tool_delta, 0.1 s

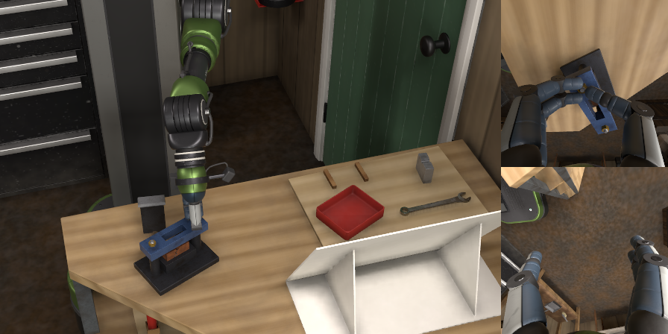R -561 1101 1057, 0 100 0, -8 0 -100, 126, tips 0 -75 146, 12 74 147, -12 74 147. L -112 1185 1135, 0 100 0, 15 0 -99, 2, tips 0 9 129, 12 -11 131, -12 -9 131. Base. Camera 1285, 0 67 74, 100 0 0

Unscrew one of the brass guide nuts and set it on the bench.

R500500500500500500500 L501499504500500484498t500499498i500504498m500504499 B500500500
